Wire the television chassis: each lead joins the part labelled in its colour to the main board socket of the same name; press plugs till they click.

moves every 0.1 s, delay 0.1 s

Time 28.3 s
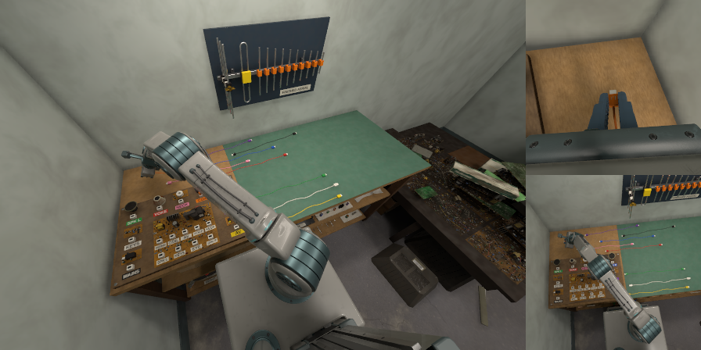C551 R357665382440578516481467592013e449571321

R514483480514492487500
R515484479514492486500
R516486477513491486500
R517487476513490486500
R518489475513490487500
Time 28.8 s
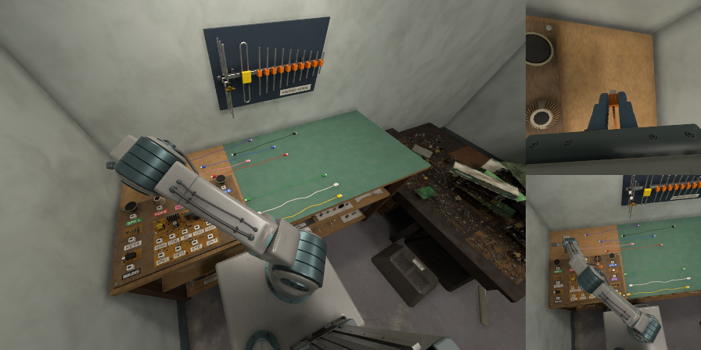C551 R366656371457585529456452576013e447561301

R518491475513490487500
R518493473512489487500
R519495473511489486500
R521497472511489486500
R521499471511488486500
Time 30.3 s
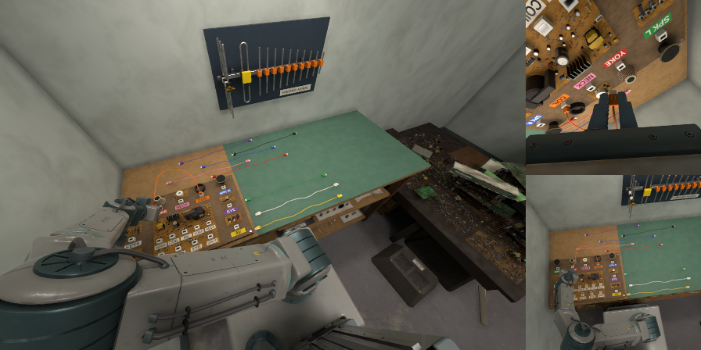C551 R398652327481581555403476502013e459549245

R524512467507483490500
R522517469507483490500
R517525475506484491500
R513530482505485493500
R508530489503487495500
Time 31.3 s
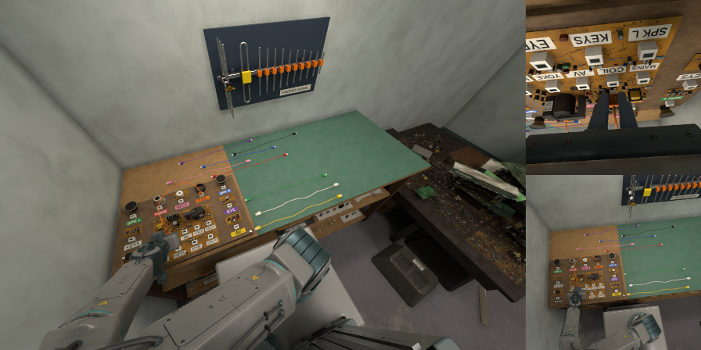C551 R410670310474577558408499460013e460559228

hold
hold
hold
hold
R499501502500499500500
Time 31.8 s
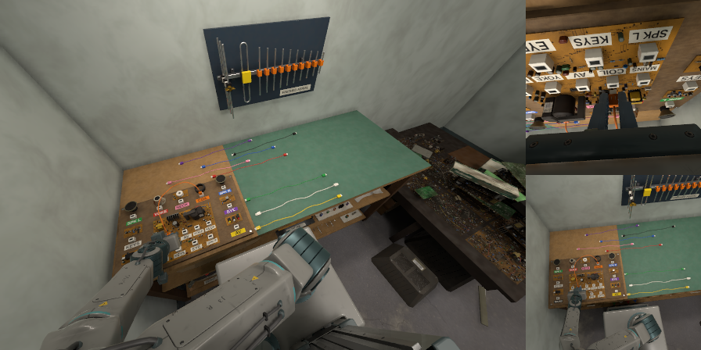C551 R410670310474577558408499461013e460559228

R498502504500498499500
R499503504
R500504502500499500500
R500505499
R500506499
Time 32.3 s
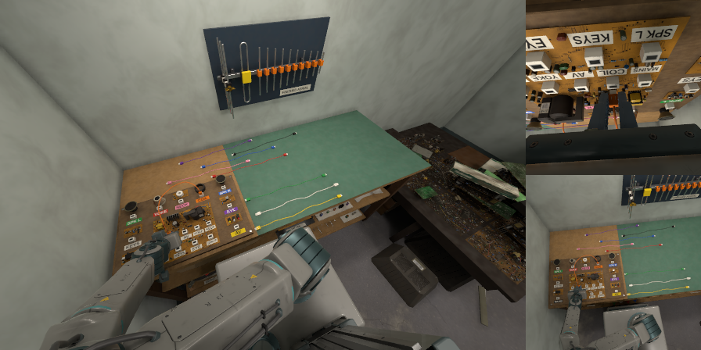C551 R410672311473577558409499459013e459560229

R500506500
R500506500
R500507500499500500500
R500509500498500499500
R500511500
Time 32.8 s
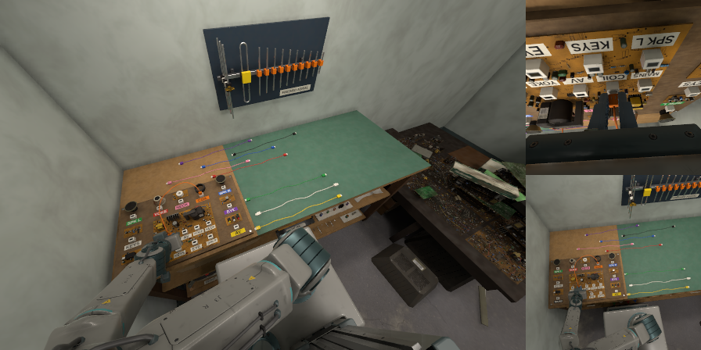C551 R410674311473577558409499459013e457562229

R500512500
R500511500
R501508500
R501503500
R501498500499500499500
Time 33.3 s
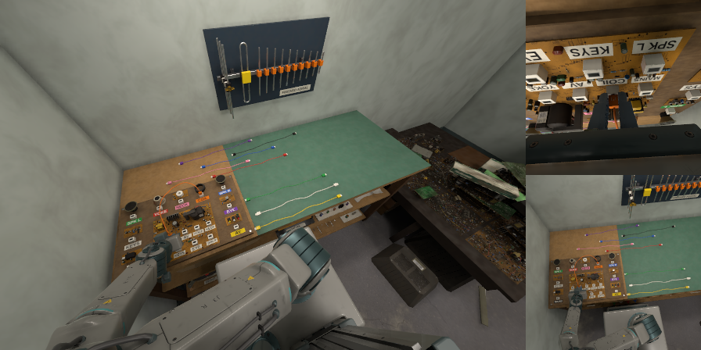C551 R410675311473577557409499459013e457563229

hold
R501497500
hold
hold
R501497500501500500510
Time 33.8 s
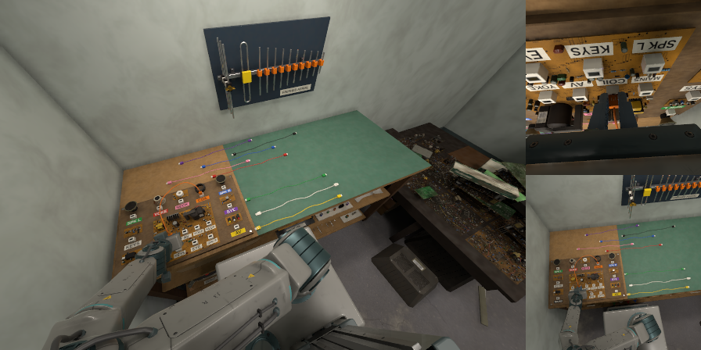C551 R410675311474578556409499459013e457562230

hold
hold
hold
R501498499
R503493496500501501500
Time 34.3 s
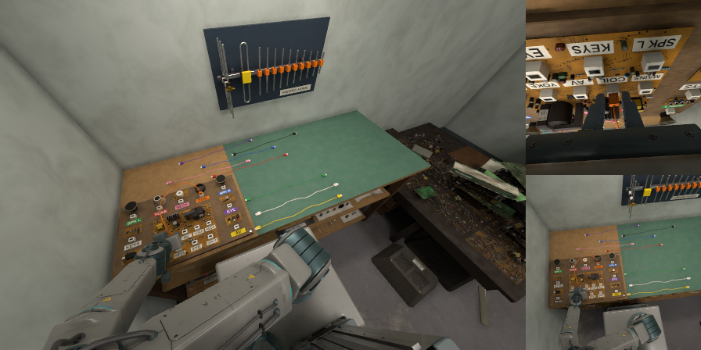C551 R410674311474578557409500458023e458562230

R504484494499503501500
R505474493497506502500
R503467499494509503500
R500464509492513504500
R496469521490516505500
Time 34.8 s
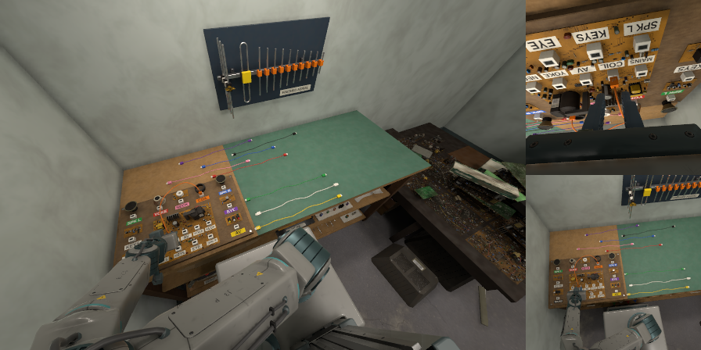C551 R411662310477581555405493470023e465550234

R493476530489516506500
R492484535489516507500
R491490538489515508500
R491495538489515508500
R491497538488515509500
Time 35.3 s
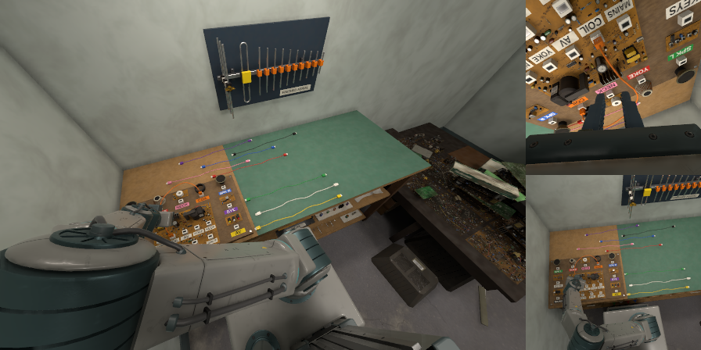C551 R407654328481588543403477503023e464540258

R491498537488514509500
R492499536488513510500
R492499535487513510500
R492499534487513510500
R492499533486512510500
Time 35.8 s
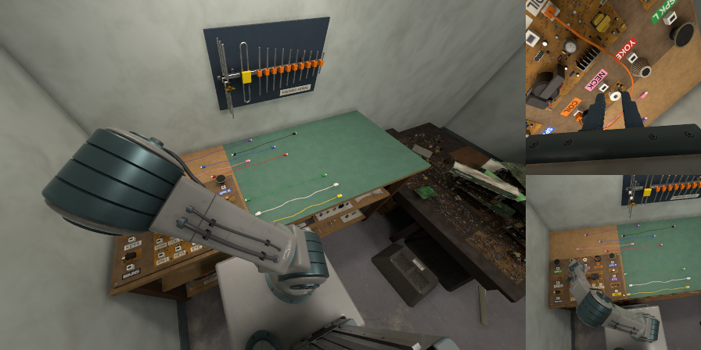C551 R403654344475592529410467529023e464538284

R493500532486511510500
R493500532486511510500
R493500531486511510500
R493501529485510510500
R494502529485510511500
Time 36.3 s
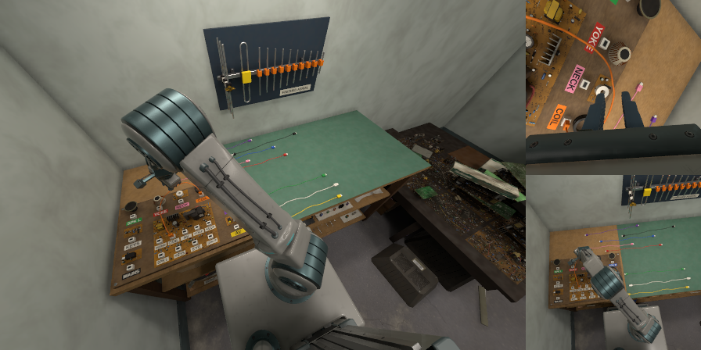C551 R398654361462592510426464556023e468541308

R494504528485510511500
R494506527484509510500
R494507526484508510500
R495509525484508510500
R495510523484508510500
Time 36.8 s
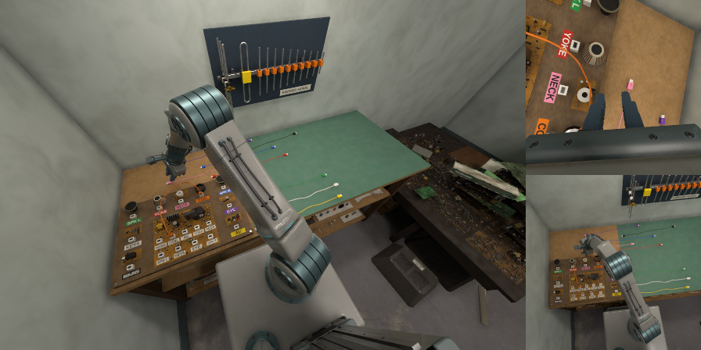C551 R395657373449586495441469575023e473549328

R495512522483507510500
R495514521483507510500
R496516519483507510500
R495517516483506510500
R495517515483505510500
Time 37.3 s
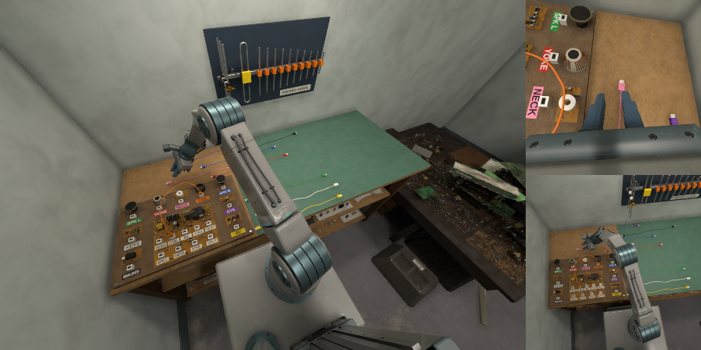C551 R392666383433570476456487589023e476565346

R494518513484504509500
R494517509487504507500
R494515505491502505500
R495510502495501503500
R497506501
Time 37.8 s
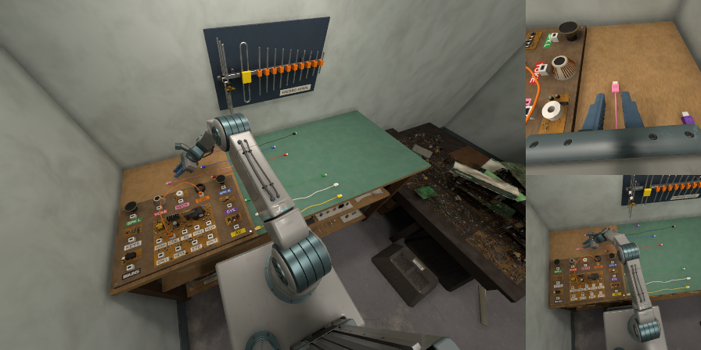C551 R390673387426559468460499592023e478580355

hold
R500501500
hold
hold
R494504497500501499500
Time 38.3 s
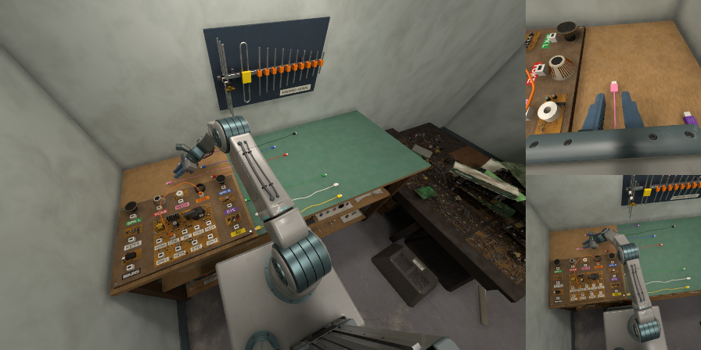C551 R389673387426559468460499592023e478581355

R488508495500501498500
R480514492500502497500
R477517492500502497500
R480517492
R488515495500501499500
